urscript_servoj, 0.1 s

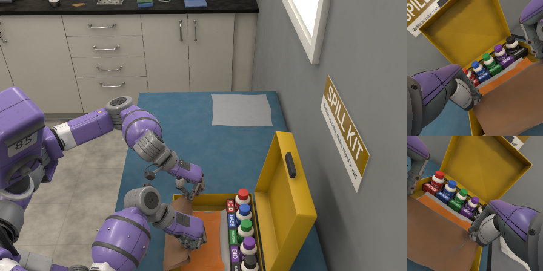R joints 133 39 -79 106 62 -87 66, 599 -102 924, 5 0 -100, 100 -1 5, 0, tips 15 35 123, 23 47 125, 6 49 122, -10 43 56. L joints 134 35 -80 105 -118 87 -113, 600 78 924, 5 0 -100, -100 1 -5, 0, tips 14 -37 123, 22 -44 123, 6 -50 125, -11 -43 56. Torso joints 246. Base. Camera 621 -779 1838, 1 78 -62, 100 -2 0
servoj([2.3225, 0.6773, -1.3780, 1.8523, 1.0806, -1.5217, 1.1491]) # right
rq_move(255) # right
set_thumb([0.015, 0.035, 0.123]) # right
set_index([0.023, 0.047, 0.125]) # right
set_middle([0.006, 0.049, 0.122]) # right
set_ring([-0.010, 0.043, 0.056]) # right
servoj([2.3337, 0.6172, -1.3965, 1.8325, -2.0682, 1.5182, -1.9642]) # left
rq_move(255) # left
set_thumb([0.014, -0.037, 0.123]) # left
set_index([0.022, -0.044, 0.123]) # left
set_middle([0.006, -0.050, 0.125]) # left
set_ring([-0.011, -0.043, 0.056]) # left
set_torso([0.246])
set_base([0.000, 0.000, 0.0000])

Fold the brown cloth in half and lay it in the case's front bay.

servoj([2.2993, 0.6722, -1.3896, 1.8326, 1.0319, -1.4848, 1.1446]) # right
set_thumb([0.017, 0.051, 0.117]) # right
set_index([0.020, 0.037, 0.120]) # right
set_middle([0.006, 0.046, 0.120]) # right
servoj([2.3110, 0.6120, -1.4120, 1.8131, -2.1177, 1.4795, -1.9659]) # left
set_thumb([0.017, -0.053, 0.117]) # left
set_index([0.020, -0.037, 0.120]) # left
set_middle([0.005, -0.041, 0.120]) # left
